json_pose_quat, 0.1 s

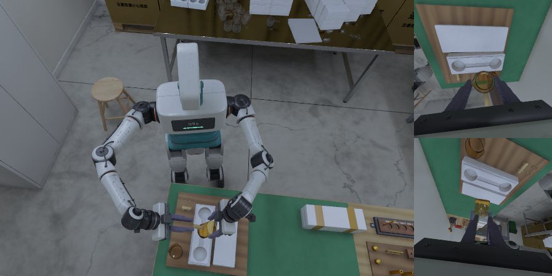R 588 -47 287, 1 74 -68, -100 0 -2, 27. L 594 43 226, 6 -41 -91, 99 -6 9, 67. Base. Camera 816 -1 1359, -51 5 -86, 9 100 0
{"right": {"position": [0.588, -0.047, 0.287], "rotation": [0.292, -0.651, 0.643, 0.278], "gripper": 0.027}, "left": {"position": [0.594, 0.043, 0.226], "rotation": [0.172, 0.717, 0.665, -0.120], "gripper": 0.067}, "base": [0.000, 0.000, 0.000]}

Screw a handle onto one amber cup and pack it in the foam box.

{"right": {"position": [0.573, -0.060, 0.280], "rotation": [0.334, -0.756, 0.517, 0.222]}, "left": {"position": [0.599, 0.024, 0.216], "rotation": [0.173, 0.786, 0.586, -0.088], "gripper": 0.048}}
